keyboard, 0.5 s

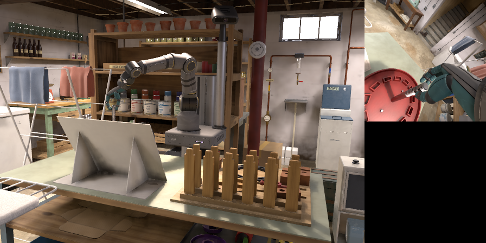R -336 195 1522, 0 100 0, -94 0 33, 22, tips 12 22 104, 20 57 106, 5 57 105. Base. Camera 461, 0 17 99, 100 -1 0

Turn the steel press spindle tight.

> d1 f1 w2 q52 x1
